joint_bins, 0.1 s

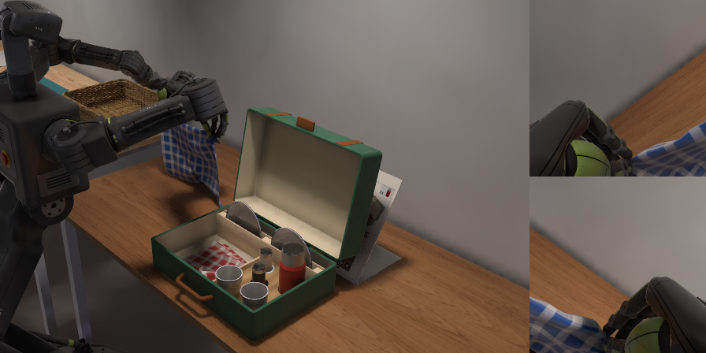R joints 111 28 -109 103 63 -67 84, 554 -75 244, 9 1 -100, 100 0 9, 0, tips 15 36 125, 23 50 126, 4 51 125, -12 47 122, -28 49 110. L joints 104 43 -100 108 59 -70 73, 553 156 246, 10 1 -100, -100 -1 -10, 0, tips 16 -38 125, 22 -50 126, 4 -50 126, -13 -46 122, -28 -49 109. Torso joints 435. Base. Camera -541 -1508 1021, 60 65 -46, 74 -67 1

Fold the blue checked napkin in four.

126 130 124 142 117 124 142 0 128 128 128 128 128 128 128 128 128 128 128 128 128 128 128 123 132 125 141 116 125 139 0 128 128 128 128 128 128 128 128 128 128 128 128 128 128 128 128 128 128 128
